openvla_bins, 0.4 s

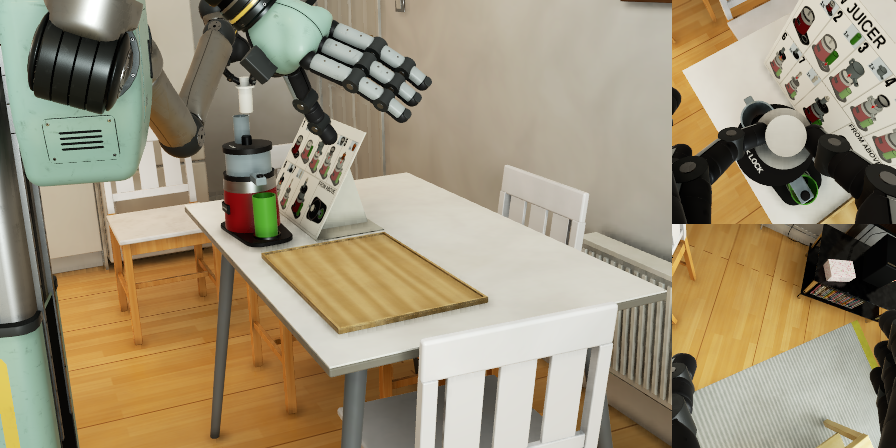R 28 -115 884, 69 64 32, 54 -17 -82, 126, tips 0 -75 145, 23 74 147, 0 74 147, -23 74 147. L -235 -369 2165, 20 57 80, 97 3 -26, 21, tips 0 22 145, 23 -78 145, 0 -17 146, -23 -78 145. Base. Camera 680, -5 -95 -30

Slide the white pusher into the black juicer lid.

128 128 128 128 128 128 255 128 128 128 128 128 128 128 128 128 128 128 128 113 123 150 127 121 127 14 128 128 128 128 128 128 128 128 128 128 128 128 128 128 128
